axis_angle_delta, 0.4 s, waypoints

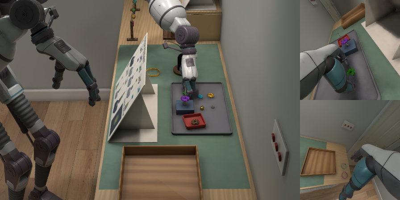R 730 -329 419, 0 0 -100, 100 0 0, 119, tips 21 -14 152, 30 130 154, 6 130 155. L 737 374 13, 0 0 -100, -66 75 0, 20, tips 24 -31 134, 25 -87 136, 9 -54 93. Base. Camera 1518 -1173 1150, -44 70 -56, 85 52 -2

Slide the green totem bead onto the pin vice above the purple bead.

right position: 0.0 0.0 0.0; thumb: 0.0 0.0 0.0
left position: 0.0 0.0 -0.5; gripper: 1.9; thumb: 0.0 0.4 0.0; index: 0.1 0.8 0.0; middle: 0.0 0.0 0.0
base: 0.0 0.0 0.0
